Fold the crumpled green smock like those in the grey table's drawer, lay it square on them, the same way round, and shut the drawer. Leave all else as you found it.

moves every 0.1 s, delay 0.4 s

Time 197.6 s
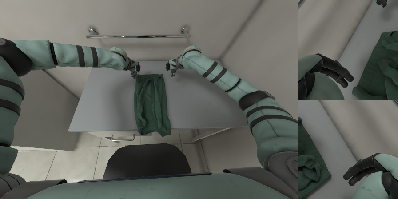C559 R529612364499600503464497593046t513510604i518569605m504568605e593579292 L478612361502600502462503408040t513487604i518434605m503434605e412540299 E497552

L501497498501499500500
hold
hold
hold
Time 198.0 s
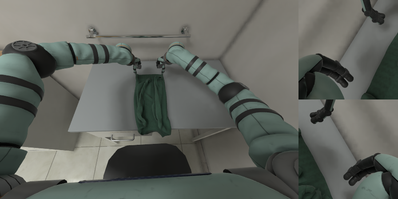C559 R517616373500600499461501592046t513510604i518569605m504568605e578578299 L479616371500600499470500405040t513487604i518434605m503434605e422544301 E497552

L499499499
R501499500 L499499499
R501499500 L499499499
hold
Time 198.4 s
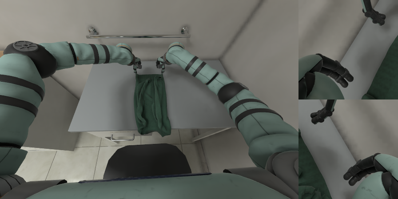C559 R517616374500600501461500592046t513510604i518569605m504568605e578578299 L479616372500600500471500404040t513487604i518434605m503434605e421544302 E497552

hold
R500506500498500499500 L501506501498500501500
R499513502495500499500 L501514503497500501500
R498516503495500499500 L501516503497500501500
